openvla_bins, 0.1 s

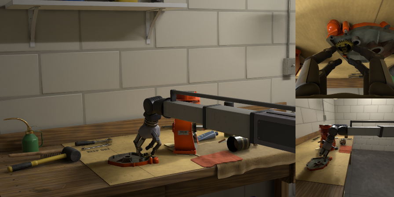R -10 235 1839, -15 85 51, -91 8 -40, 40, tips 18 -28 146, 18 28 146, -18 15 143, -18 -15 143. Camera 531, -2 -99 -14

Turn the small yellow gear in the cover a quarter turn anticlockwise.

127 128 127 128 103 124 50 128 128 128 128 128 128 128 128 128 128 128 128
